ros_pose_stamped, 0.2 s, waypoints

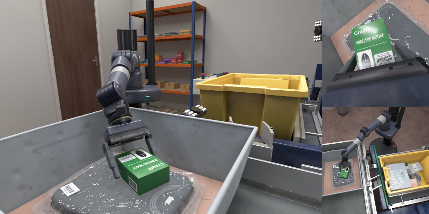R 873 -49 79, 58 26 -77, 41 -91 0, 110. Camera 1364 -86 364, -95 20 -24, 21 98 -2
pose: {position: {x: 0.8728, y: -0.0488, z: 0.0791}, orientation: {x: -0.919, y: -0.198, z: -0.333, w: 0.072}}
gripper: {position: 0.1100}

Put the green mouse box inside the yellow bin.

pose: {position: {x: 0.8730, y: -0.0495, z: 0.0791}, orientation: {x: -0.919, y: -0.198, z: -0.333, w: 0.072}}
gripper: {position: 0.0700}
